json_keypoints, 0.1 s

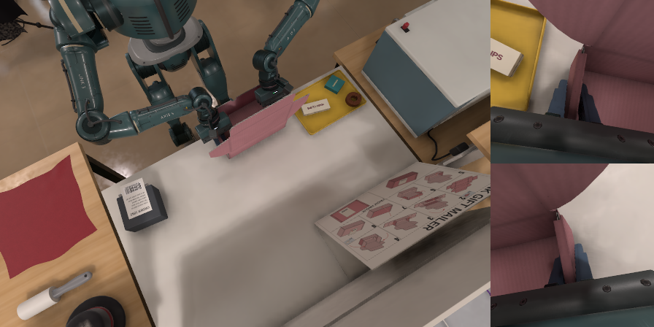R 474 -12 886, 49 2 -87, 4 -100 0, 10. L 462 215 893, 50 -1 -86, 1 -100 1, 18. Base. Camera 845 -88 1826, -29 11 -95, 48 87 -4
{"right": {"points": [415.2, -14.6, 990.7, 473.2, 3.0, 886.1, 474.2, -27.1, 885.9]}, "left": {"points": [401.7, 216.2, 996.5, 462.5, 196.4, 893.2, 462.1, 234.2, 892.6]}, "base": [0.0, 0.0, 0.000]}

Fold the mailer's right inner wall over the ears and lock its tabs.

{"right": {"points": [417.3, -14.8, 989.8, 475.5, 2.2, 885.2, 476.5, -26.7, 885.1]}, "left": {"points": [403.7, 216.5, 995.4, 464.3, 196.8, 892.0, 463.9, 234.5, 891.4]}, "base": [0.1, 0.1, 0.000]}
